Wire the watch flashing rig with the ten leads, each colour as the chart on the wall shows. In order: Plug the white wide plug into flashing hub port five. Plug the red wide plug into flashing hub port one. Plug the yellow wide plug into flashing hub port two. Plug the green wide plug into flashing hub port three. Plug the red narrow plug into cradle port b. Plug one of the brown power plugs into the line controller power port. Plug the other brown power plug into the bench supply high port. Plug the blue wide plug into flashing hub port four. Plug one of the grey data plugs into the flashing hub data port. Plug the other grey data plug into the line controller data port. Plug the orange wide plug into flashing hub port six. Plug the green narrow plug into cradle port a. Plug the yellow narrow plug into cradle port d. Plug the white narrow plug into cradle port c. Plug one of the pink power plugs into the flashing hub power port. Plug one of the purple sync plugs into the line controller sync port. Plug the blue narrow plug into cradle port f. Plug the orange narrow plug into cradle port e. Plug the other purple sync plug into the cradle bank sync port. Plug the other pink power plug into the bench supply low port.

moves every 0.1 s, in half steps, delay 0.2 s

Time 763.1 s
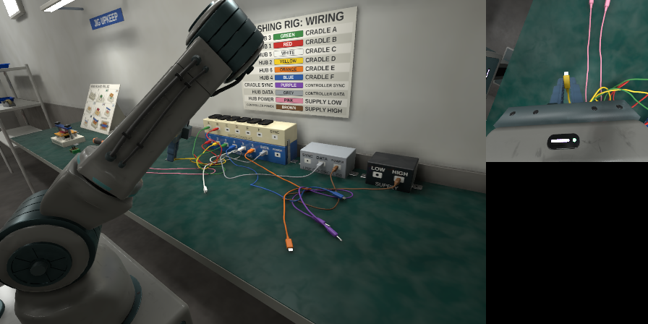C524 R437576438467594507520500598012e493497358

R544488539502574501500
R545488540502574501500
R546488538502574501500
R546488538500574500500
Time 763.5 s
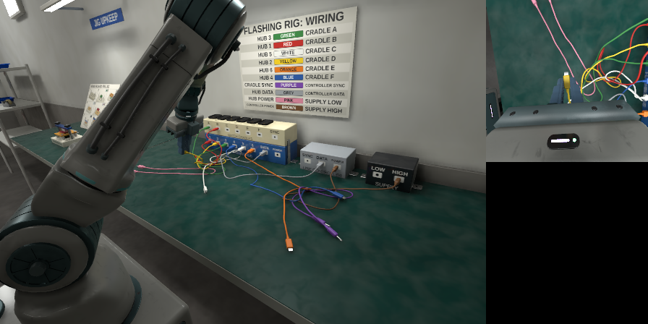C524 R446574446474594522565500576012e487489354

R546488538500574500500
R547486536500574500500
R547486536500574500500
R547488536501574498500e449486527
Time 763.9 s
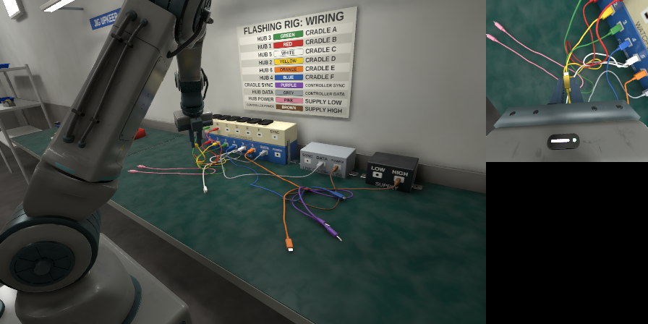C524 R456572454488594532594500533012e476481355

R547490536501574498500
R548492534500574500500
R548492534502572501500
R549496537501564498500
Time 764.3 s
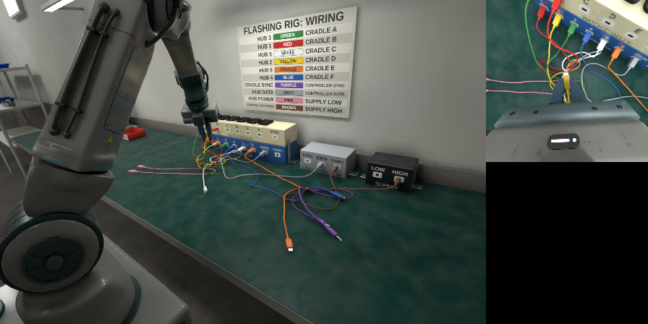C524 R465570461506594534598500482012e465478360

R552502540501552498500
R552514549500532500500
R550526553
R538524545
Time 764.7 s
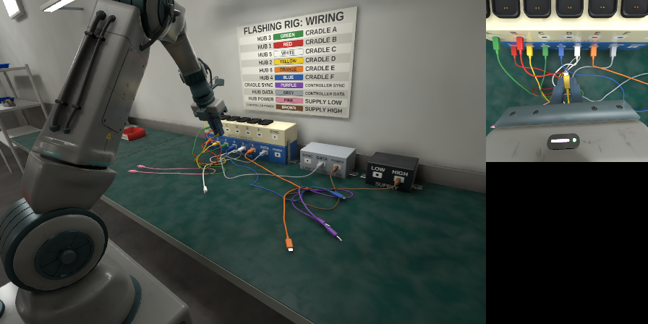C524 R475569468520594528581500441012e460481370

R525512532
R514500518
R507500508
R503500504
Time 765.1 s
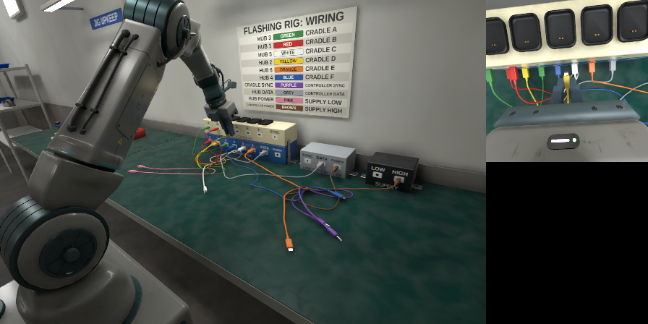C524 R483573477522594527578500437012e464489378

hold
hold
hold
R503500504
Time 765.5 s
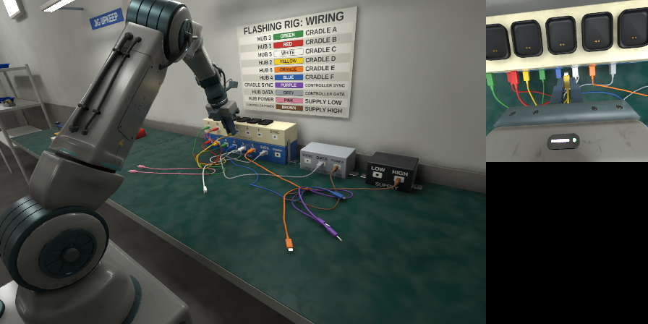C524 R484573478522594527578500437012e464489379

R506500510500502500500
R509500513
R509500513
R510498511
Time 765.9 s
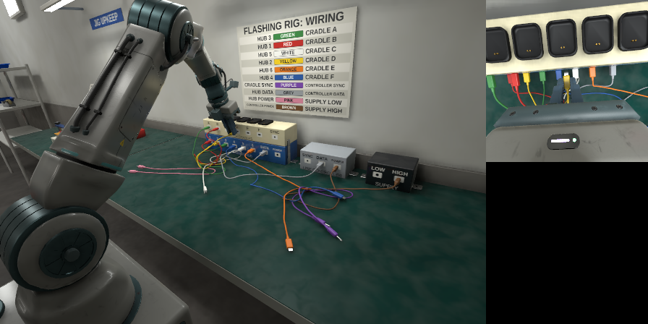C524 R485573480522594527577500437012e465490380

R510500511
R513500515503500499500
R517500519
R517500519506500496500
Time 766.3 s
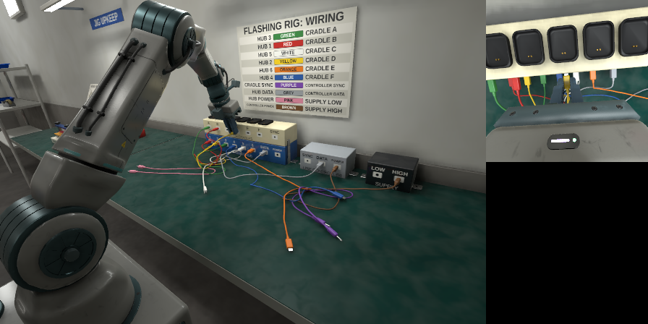C524 R486573481521594526577500436012e465492381

R511500514
R505500507504500497500e506500496
R500500500
R499500497503498499500
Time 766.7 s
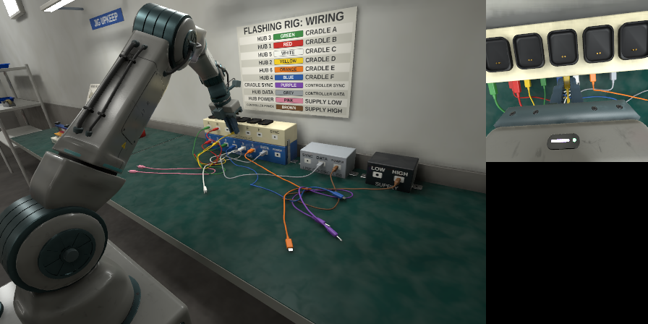C524 R487573482522594526577500436012e465493382

R499500497
hold
hold
hold
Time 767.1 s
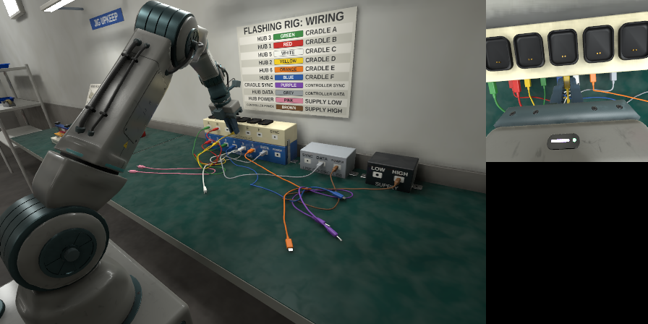C524 R487573482522594528578500437012e466492381

hold
hold
R499500497499500502514
hold
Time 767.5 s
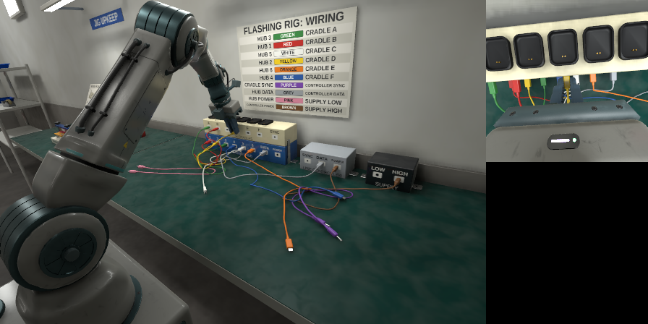C524 R487573482522594528578500437012e466492381

hold
R500498500
hold
R494482490
R485462475500502500500
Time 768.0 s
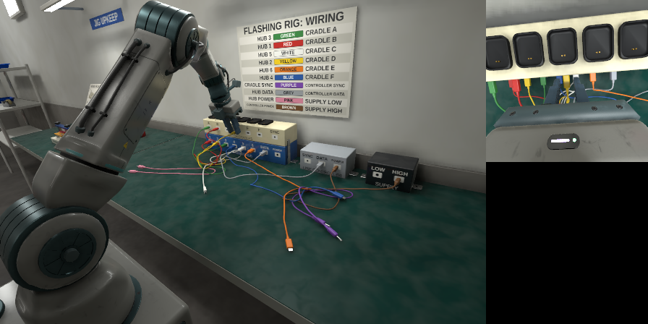C524 R487573481521594527578501437026e467493381

R479460452501512498500
R476476435500524500500
R478496430497542501500
R482504431497558501500
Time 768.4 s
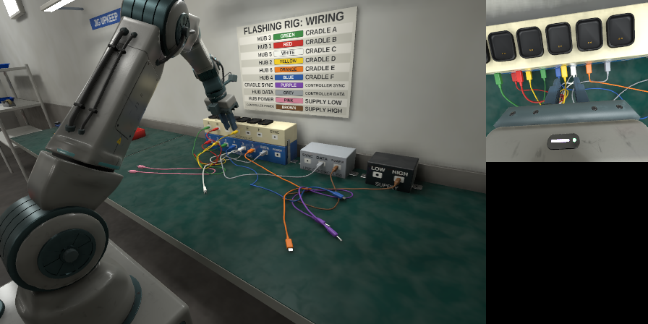C524 R484567475523594527574500433026e464487376

R483512434498568499500
R482514436500570500500
R483516434500572500500
R483516434499572502500
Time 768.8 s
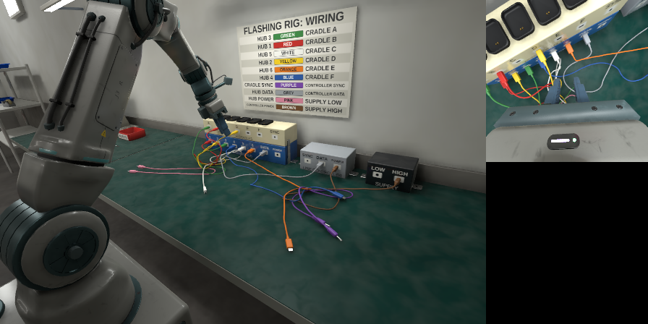C524 R479568462532594515542500409026e455480371

R480518435499572502500e481494498
R480518435499572502500e486494498
R480518435500572500500e487496498
R478518434498572499500
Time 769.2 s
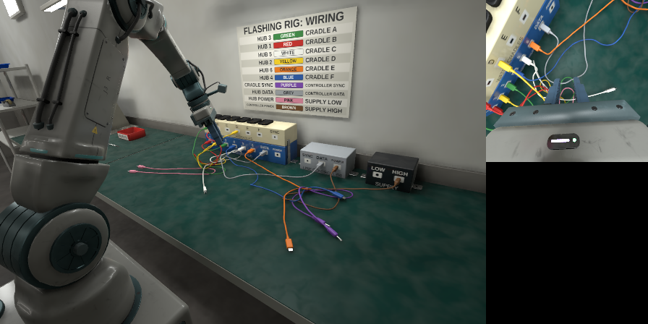C524 R476571449534594498494501400026e449477370

R478518434497572501500
R478518436499572502500
R478520436499572502500
R477522438500572500500
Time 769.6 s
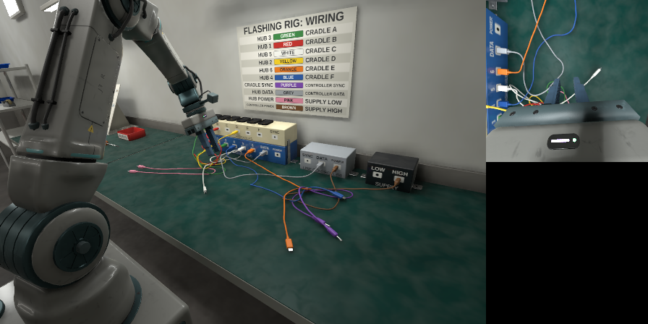C524 R471575435529594481446500416026e446476370

R477526442500570500500
R477532447500566500500
R482540454499552502500
R485548462499536502500
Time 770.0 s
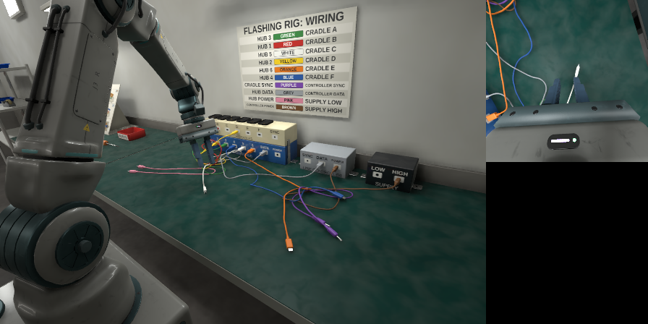C524 R466580423517594470413500451026e445475368

R492546476500520500500
R496538489
R499524497
R500514500
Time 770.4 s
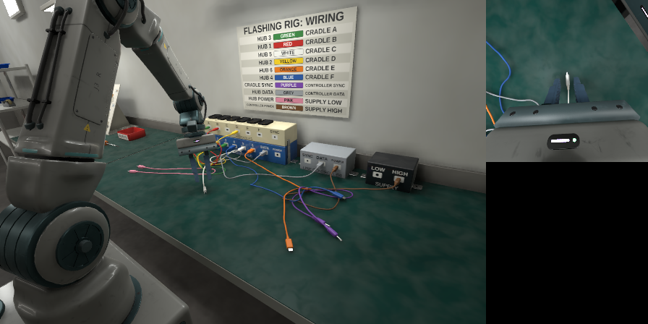C524 R464589417509594467404500473026e445476369

hold
hold
hold
R502500501500500500487
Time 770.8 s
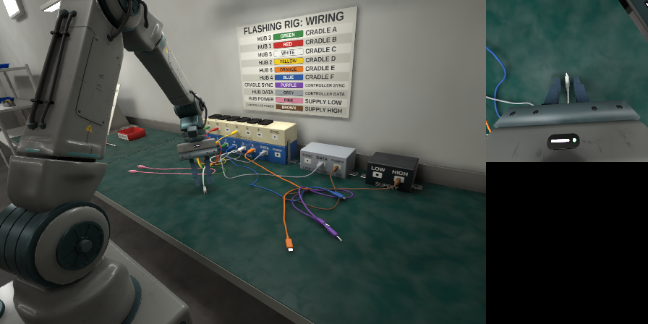C524 R464591417510594467404500473026e445477371

R504502502
R507502503500502500500
R508504502
R508504502500502500500
R508504502500502500500
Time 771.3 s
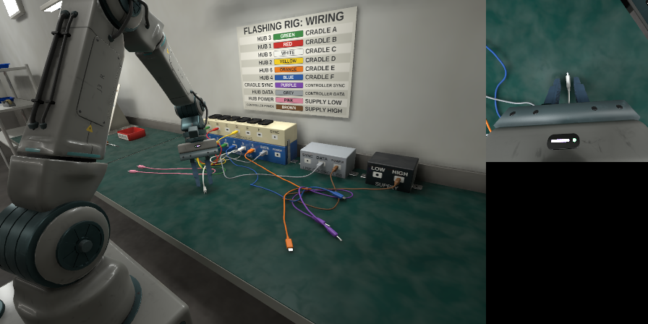C524 R464592417509594467404500473026e446477372

R510502503
R510502503500502500500
R508504502
R504508502
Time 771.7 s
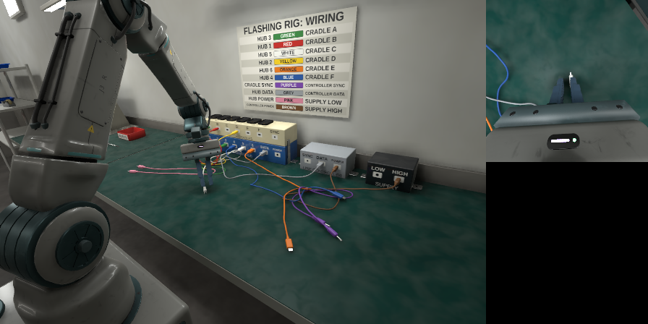C524 R466592417509594467403500474013e447478372

R500510500
R500512500
R500500500
hold
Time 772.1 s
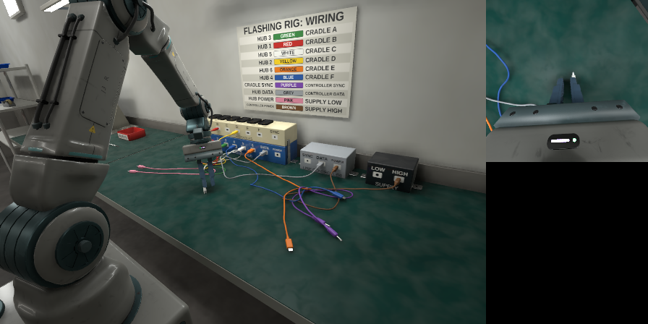C524 R467593418509594467403500475013e447479373

hold
hold
hold
hold
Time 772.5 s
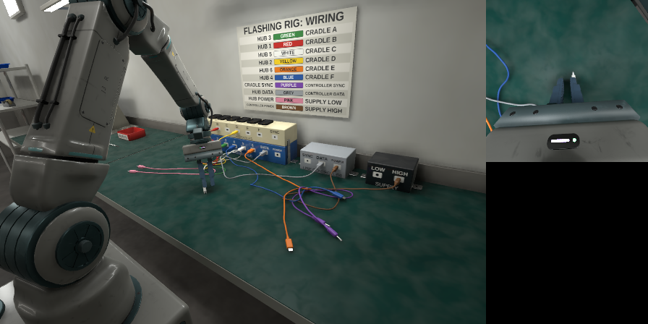C524 R467593418509594467403500475013e447479373

R495500497
R488500497
R485500495
R484502497
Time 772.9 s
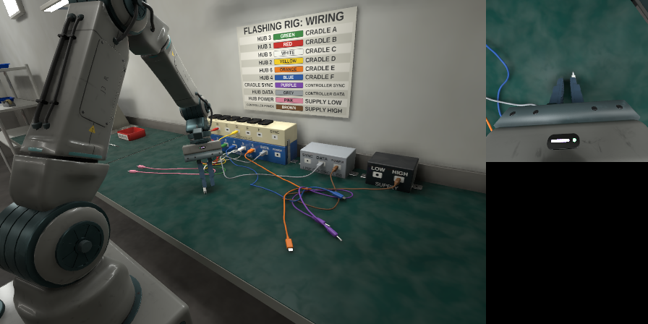C524 R467593418509594467403500475013e447478373

R485506495
R484510497
R488512497
R496514500
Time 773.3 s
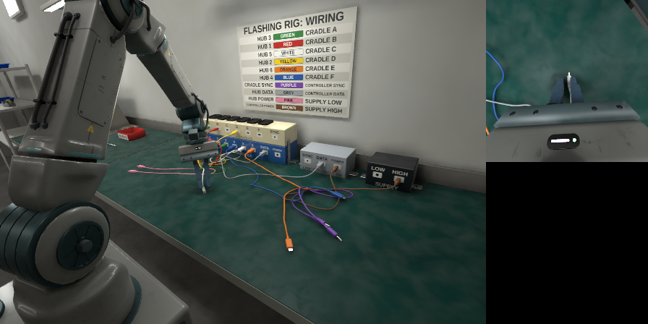C524 R464593417509594467403500475013e446478373

R502510501
hold
hold
hold
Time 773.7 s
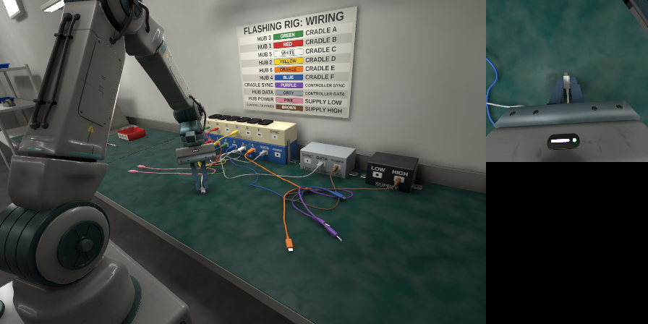C524 R462595416509594467403500475013e445478373

R498506499
R496506498
R493508497
R491508496
R488510497
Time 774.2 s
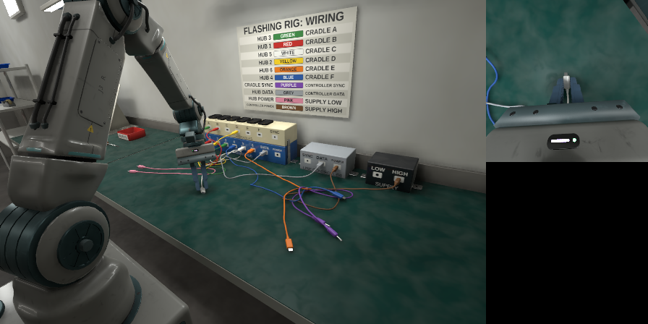C524 R462595416509594467403500475013e445478373

R491514496
R493514497
R491516496
hold
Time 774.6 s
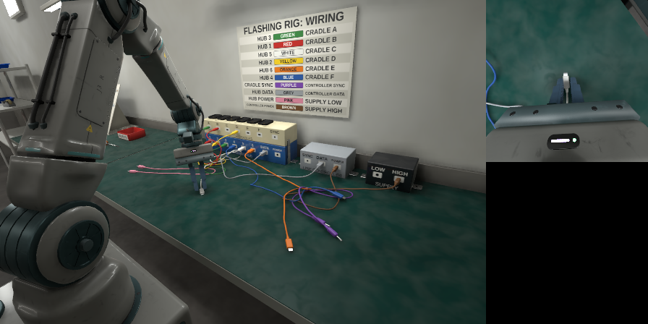C524 R461595416510594467403501475013e444478373

R491516496498500504500
hold
hold
R496490498498500504512
R503470499
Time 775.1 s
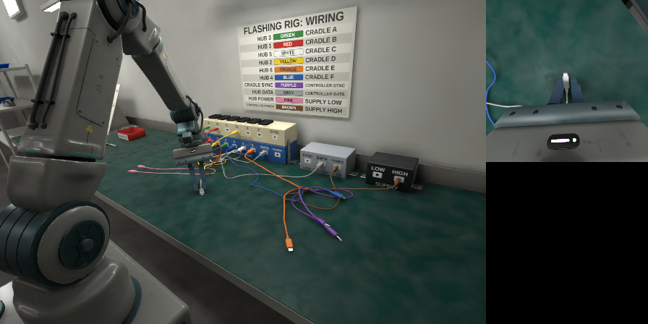C524 R461595416510594468403502475014e444478373

R518468504
R524482505
R519498507
R507504503
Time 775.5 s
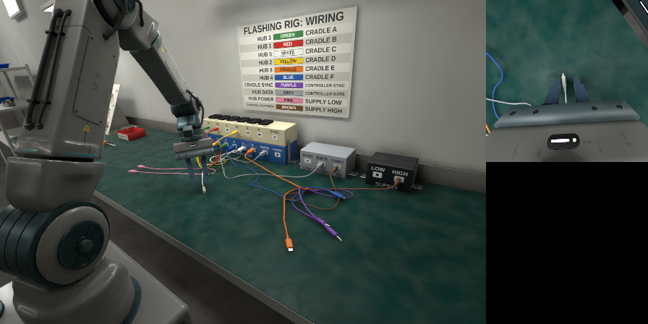C524 R462590416509594467403500475026e444476371

hold
hold
hold
R500500500500500500486
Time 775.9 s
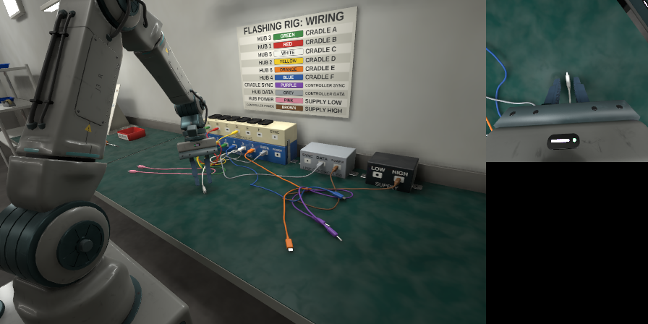C524 R464591417509594467403500475026e445477371

R504502500
R508506502
R511508501499498502500
R511508501
R511506501502498501500
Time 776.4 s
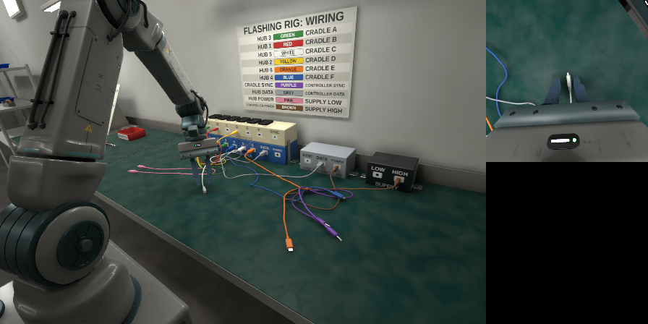C524 R464591417509594467403500475026e445477372

R510506503
R506508501500498500500
R502512501
R500512500
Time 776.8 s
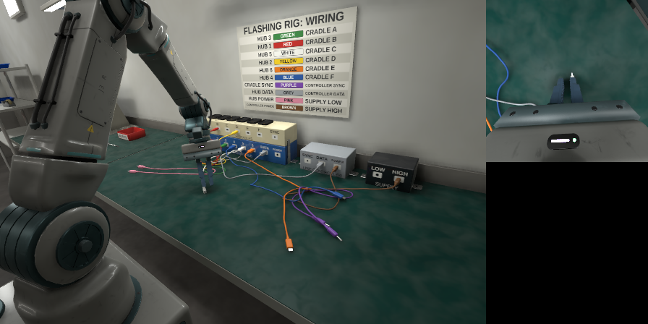C524 R466593417508594467403499474012e447478372

R502500501
hold
hold
R500500500
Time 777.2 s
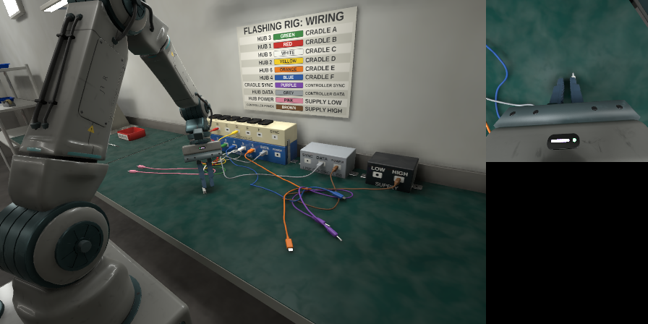C524 R467593417508594467404499473012e447478373

hold
hold
R494500499
R488500497
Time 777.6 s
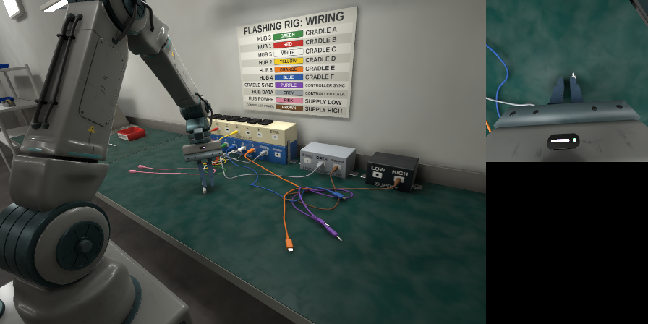C524 R467593417508594467404499473012e447478373

R483500494
R483502494
R485506495
R487510496
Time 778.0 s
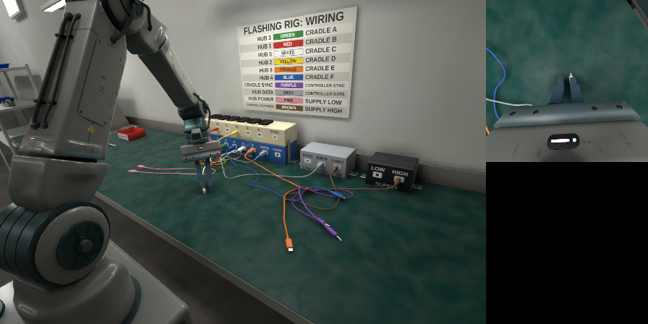C524 R465593417508594467404499473012e446478373

R492514498
R496514500
hold
hold
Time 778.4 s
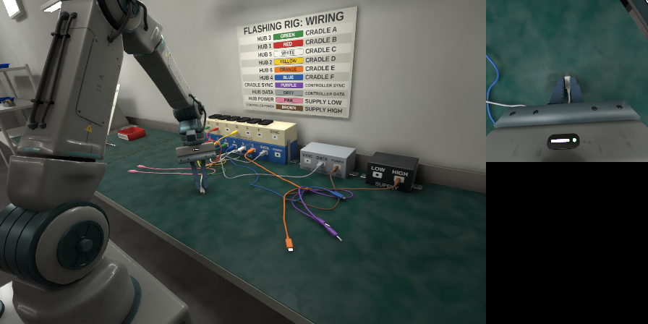C524 R462594416508594467404499473013e445478373

hold
R498508499
R496508498
R495508497
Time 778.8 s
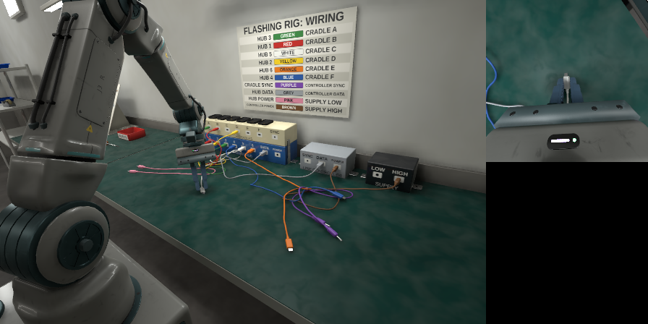C524 R462595416508594467404499473012e445478373

R491510496
R489512495
R491514496
R493514497
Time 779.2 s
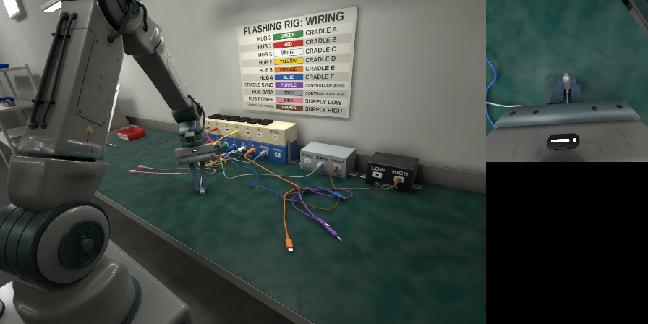C524 R461595416509594467404500473012e444478373

R491516496
R493516497499500502500
R493516497
hold
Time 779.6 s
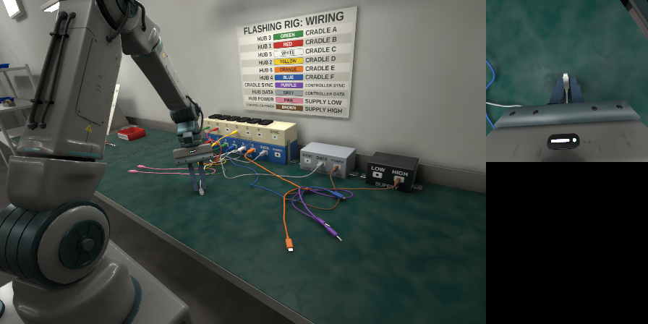C524 R460595416510594468404501473013e444477373

hold
R499492497498500504513
R504472500499498502500
R515470505
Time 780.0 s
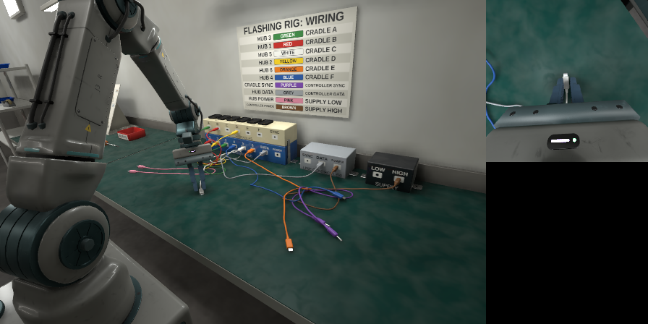C524 R460595416510594468404501473013e443477373

R522482506
R517500506
R508504502
R502504501
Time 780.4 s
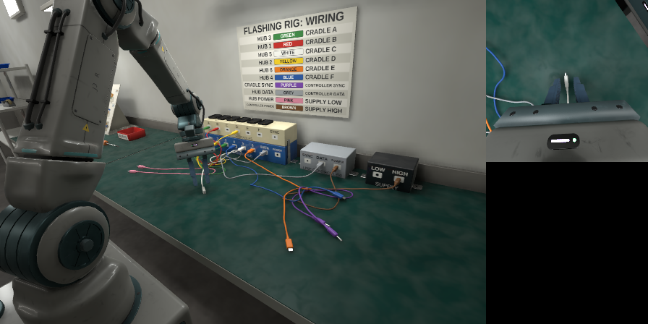C524 R463590417510594468404500472026e444476370

hold
hold
hold
hold
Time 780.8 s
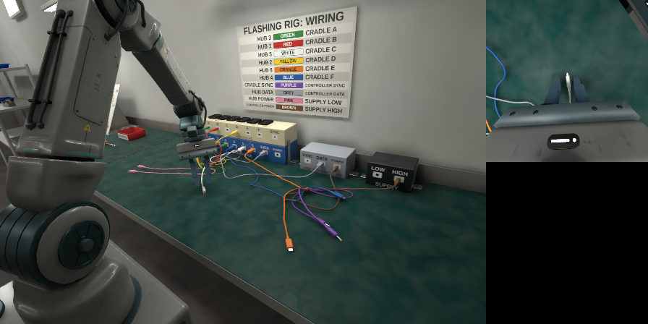C524 R463591417510594468404500472026e444477371

R498500499500500500487
R495502497
R491504496
R490504497500498500500
R491504496
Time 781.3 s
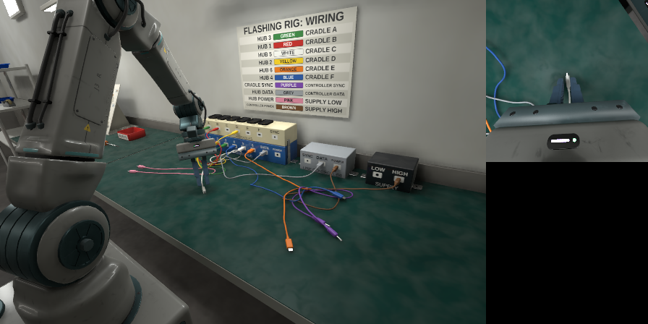C524 R463591417510594468404500472013e444477371

R491504496
R491504496
R493504497500498500500
R495506497
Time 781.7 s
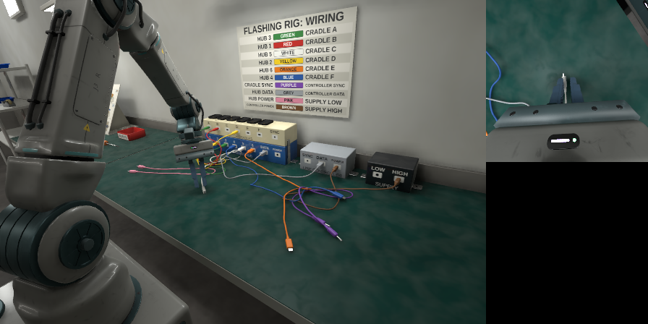C524 R461592416510594468404500472013e443476371

R496510498
R498512499
R500500500
hold
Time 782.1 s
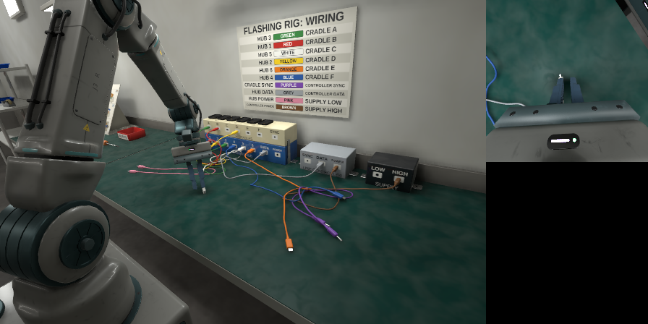C524 R460593415510594468404500471013e443476371

hold
hold
hold
hold
